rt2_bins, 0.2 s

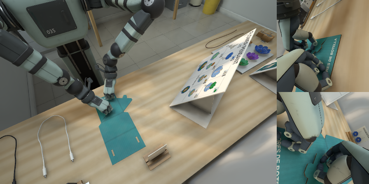R 442 31 8, 1 0 -100, 75 66 1, 0, tips 14 31 91, 16 47 91, 6 36 62, -8 33 56. L 368 81 0, 0 -1 -100, -81 58 0, 0, tips 14 -31 90, 15 -48 91, 5 -37 63, -9 -34 55. Base. Camera 805 54 608, -52 24 -82, 47 88 -5

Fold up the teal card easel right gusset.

0 128 129 124 128 128 128 255 128 128 128 128 128 128 128 128 128 128 128 128 128 128 128 128 128 128 238 128 128 128 128 128 128 128 128 128 128 128 128 128 128 128
